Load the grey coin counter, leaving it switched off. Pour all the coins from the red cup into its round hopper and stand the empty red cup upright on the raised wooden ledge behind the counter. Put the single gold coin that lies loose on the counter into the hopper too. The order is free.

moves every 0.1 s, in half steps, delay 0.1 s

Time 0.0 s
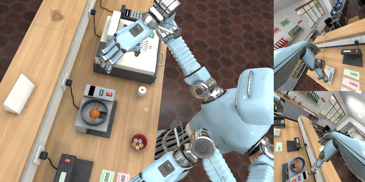C562 R512659366500600500420500440108t516523626i525655627m507655627r489656622l472656603e563675423 L535684268500600500581500559108t516477626i525345627m507345627r489344622l472344603e615664238

hold
R503504497
R505514493498500499500
R505528487495500496500
R508542480493502495500
R512558470492502494500
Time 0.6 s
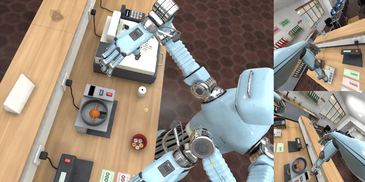C562 R513664363502600497419500441108t516523626i525655627m507655627r489656622l472656603e561679423 L535684268500600500581500559108t516477626i525345627m507345627r489344622l472344603e614664238

R515574463488500493500
R517584459487500490500
R518590457485502489500
R518590456485502489500
R520592456485500489500
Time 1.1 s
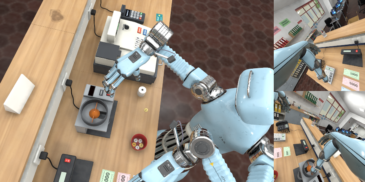C562 R518686352509598485418498443108t516523626i525655627m507655627r489656622l472656603e555701422 L535684268500600500581500559108t516477626i525345627m507345627r489344622l472344603e614664238

R518592456485500489500
R518592457487500488500
R513592462486502488500
R507594468483502489500
R503596477481502488500
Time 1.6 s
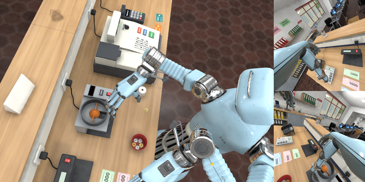C562 R523712340518594471417499444108t516523626i525655627m507655627r489656622l472656603e559727419 L535684268500600500581500559108t516477626i525345627m507345627r489344622l472344603e614664238

R502598486479502487500
R506598492479502487500
R510600496478502485500
R521600496478504485500
R534596497477504486500
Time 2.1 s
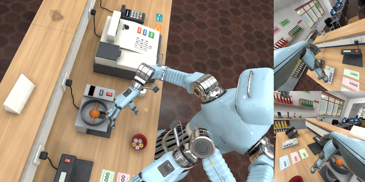C562 R525740336530582452416499446108t516523626i525655627m507655627r489656622l472656603e579754415 L535684268500600500581500559108t516477626i525345627m507345627r489344622l472344603e614664238

R545592495479502487500
R553590492482502486500
R557586489482504486500e617536464
R557580489481502488500e612526460
R550570490485502489500
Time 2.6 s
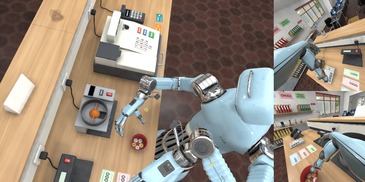C562 R539764333538567436414499449108t516523626i525655627m507655627r489656622l472656603e612769408 L535684268500600500581500559108t516477626i525345627m507345627r489344622l472344603e614664238

R542558492489502491500
R531542493490500492500e547492502
R519528495493500495500e524486516
R512514498e513492512
R504506500501500498500
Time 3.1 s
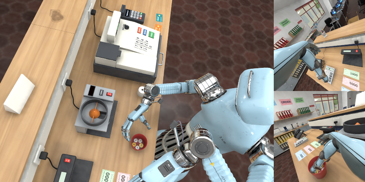C562 R548776330541558429414499449108t516523626i525655627m507655627r489656622l472656603e630769404 L535684268500600500581500559108t516477626i525345627m507345627r489344622l472344603e614664238

R500500500
hold
hold
R503508497
R505520493
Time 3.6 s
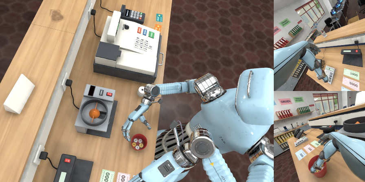C562 R548777330541558429414500449108t516523626i525655627m507655627r489656622l472656603e630769405 L535684268500600500581500559108t516477626i525345627m507345627r489344622l472344603e614665238

R510536487e513496499
R515554480e516492504
R516562476e512492507
R516560476e507494509
R513552479e507500499
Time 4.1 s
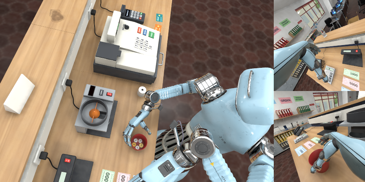C562 R551790325542557429414500449108t516523626i525655627m507655627r489656622l472656603e633768405 L535684268500600500581500559108t516477626i525345627m507345627r489344622l472344603e614664238

R511540483
R507526488
R506516492e498498504
Re495496511
hold
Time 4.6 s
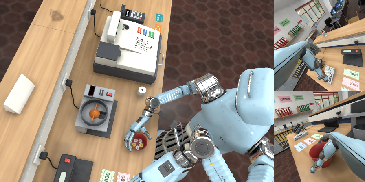C562 R553799322541558429414500449108t516523626i525655627m507655627r489656622l472656603e634768404 L535684268500600500581500559108t516477626i525345627m507345627r489344622l472344603e614664238

hold
Rt500501500i500499500m500499500r500499500l500499501 L503498499
Rt500508502i500488500m500488500r500488500l501493503
Rt500510502i500488500l500491503
Rt500510500i500488500m500488500r500488500l500488501 L500500500
Rt500512500i500490500m500490500r500490500l500490499
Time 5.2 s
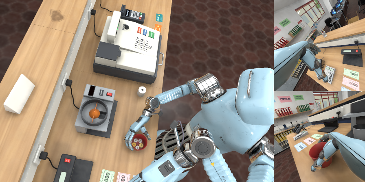C562 R553799322541558429414500450099t516529628i525645627m506645627r489646622l473648607e634768405 L535684268500600500581500559108t516477626i525345627m507345627r489344622l472344603e615664238

Rt500510500i500495500m500495500r500495500l500496499
Rt500506500i500499500m500499500r500495500l500497500
Rt500505502i500494501r500499501l500497500
Rt500509503i499488502m500492501
Rt500511502i499487502m500491501
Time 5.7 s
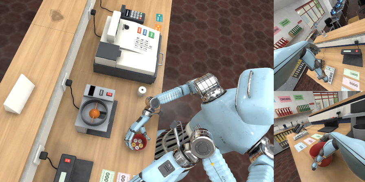C562 R553799322541558429414500450096t516531628i525644626m506644627r488642622l473638606e634768405 L535684268500600500581500559108t516477626i525345627m507345627r489344622l472344603e615664238

hold
hold
R500492500
R500480500
R494464500502502501500
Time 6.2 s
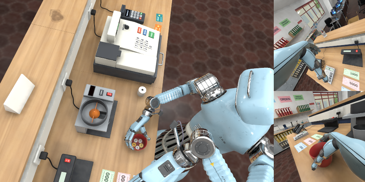C562 R553797322541558429414500450094t516532628i525642627m506642627r488642623l473636606e634768405 L535684268500600500581500559108t516477626i525345627m507345627r489344622l472344603e614664238

R486450498504504502500
R473436497505504504500
R460424497507506505500
R448420494508510506500
R438420494510512506500e429520479
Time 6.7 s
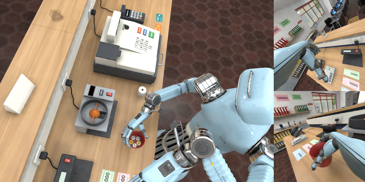C562 R546781321536562431411500454094t516532628i525642627m506642627r488642623l473636606e628769407 L535684268500600500581500559108t516477626i525345627m507345627r489344622l472344603e614664238

R430422497512512507500
R426428502512512507500
R424430506512512507500
R424430510514512508500
R430428517516514509500
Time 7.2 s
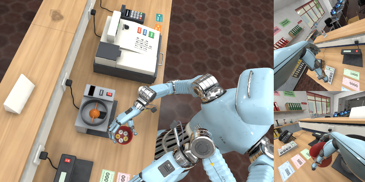C562 R525761322524572435406500465094t516532628i525642627m506642627r488642623l473636606e603771402 L535684268500600500581500559108t516477626i525345627m507345627r489344622l472344603e615664238

R439430522515516511500
R448436531517516511500
R454446539520518510500
R456460549521520511500
R456474555523522514500
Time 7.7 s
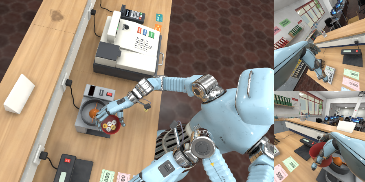C562 R508744331508584446402496480094t516532628i525642627m506642627r488642623l473636606e579763403 L535684268500600500581500559108t516477626i525345627m507345627r489344622l472344603e615664238

R453488563524522514500
R449500566525522513500
R446506569527524513500
R444508568526524515500
R447506565524522514500
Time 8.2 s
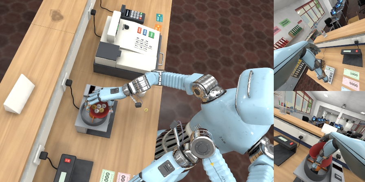C562 R492743350487594468401486500094t516532628i525642627m506642627r488642623l473636606e573756408 L535684268500600500581500559108t516477626i525345627m507345627r489344622l472344603e615664238

R451506560523522512500
R459506552520518510500
R466506540516514509500
R477506529513510505500
R486502518509508504500
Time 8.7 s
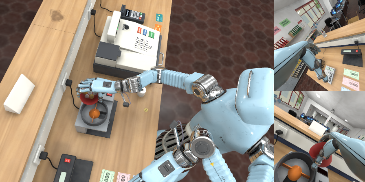C562 R480745366474596489404476513094t516532628i525642627m506642627r488642623l473636606e573753411 L535684268500600500581500559108t516477626i525345627m507345627r489344622l472344603e615664238

hold
R500500500
hold
hold
R501500498506500500500
R502502496513500501500
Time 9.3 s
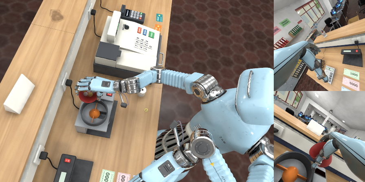C562 R478745367473596492405474515094t516532628i525642627m506642627r488642623l473636606e572753411 L535684268500600500581500559108t516477626i525345627m507345627r489344622l472344603e615664238

R502506490521500502500
R502510486529500503500t500512502m500493500r501499500
R502512486533500503500
R502512486536498502500
R502514484536498502500
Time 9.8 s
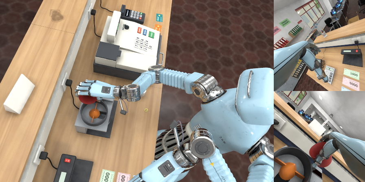C562 R478748366471595514405469509093t516533628i525642627m506642627r489642622l473636606e569751410 L535684268500600500581500559108t516477626i525345627m507345627r489344622l472344603e614664238

R502514484536500502500
R502514484534500501500
R502514484532500502500
R502512486530500501500
R503508486528498501500
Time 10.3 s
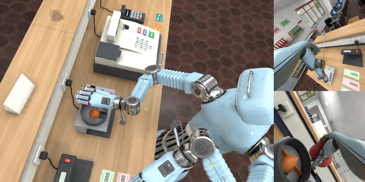C562 R479751363468584545406466498093t516533629i525642627m506642627r489642622l473636606e564749407 L535684268500600500581500559108t516477626i525345627m507345627r489344622l472344603e614664238

R503504488525498502500
R502504490523500501500e485492489
R501502487522500500500e483492489
R501504487522500500500e486494488
R503502488521500502500
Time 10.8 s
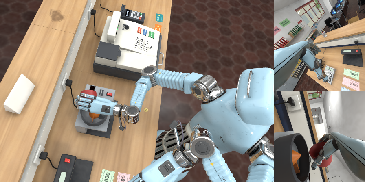C562 R479752360467570564407466489093t516533629i525642627m506642627r489642622l473636606e560747404 L535684268500600500581500559108t516477626i525345627m507345627r489344622l472344603e614664238

R502502490521500502500
R502502490522500500500
R502502490522500500500
R502502490521500502500
R502502490521500502500
